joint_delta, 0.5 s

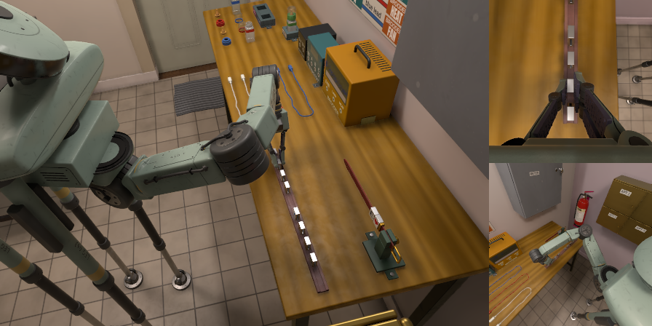R joints 14 115 -96 109 -75 103 163, 611 201 879, 14 -44 -89, -95 -31 0, 10. Torso joints 597. Base. Camera 657 -500 1662, -14 65 -75, 99 11 -9

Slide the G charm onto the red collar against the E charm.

R497527521423515534434490
